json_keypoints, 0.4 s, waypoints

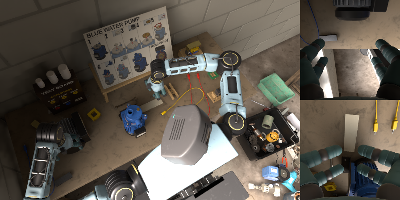R 445 -123 941, 1 0 -100, -100 -8 -2, 22, tips 19 -19 109, 19 19 109, -19 19 109, -19 -19 109. L 342 369 1023, 0 0 -100, -1 -100 0, 86, tips 19 51 131, 19 -51 131, -19 -51 131, -19 51 132. Base. Camera -33 219 2009, 38 -25 -89, -48 -87 4
{"right": {"points": [443.2, -123.2, 1061.3, 465.8, -120.9, 941.6, 424.3, -124.3, 941.0], "thumb": [18.6, -18.9, 108.7], "index": [18.6, 18.9, 108.8], "middle": [-18.6, 19.1, 109.3], "ring": [-18.6, -18.6, 108.5]}, "left": {"points": [341.3, 369.7, 1142.5, 341.2, 316.4, 1022.6, 342.0, 422.4, 1022.4], "thumb": [18.6, 51.3, 131.1], "index": [18.6, -50.8, 131.4], "middle": [-18.6, -51.1, 130.8], "ring": [-18.6, 50.6, 131.5]}, "base": [0.0, 0.0, 0.000]}

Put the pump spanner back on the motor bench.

{"right": {"points": [427.1, -130.5, 1128.9, 447.3, -127.5, 1008.8, 405.8, -132.9, 1009.0], "thumb": [18.6, -19.5, 108.6], "index": [18.6, 18.9, 109.4], "middle": [-18.6, 19.2, 109.5], "ring": [-18.6, -19.4, 108.6]}, "left": {"points": [341.2, 369.2, 1142.9, 341.1, 315.8, 1022.9, 342.0, 422.4, 1022.9], "thumb": [19.3, 50.7, 130.9], "index": [18.6, -51.0, 131.4], "middle": [-18.6, -52.1, 130.6], "ring": [-18.6, 51.7, 131.3]}}
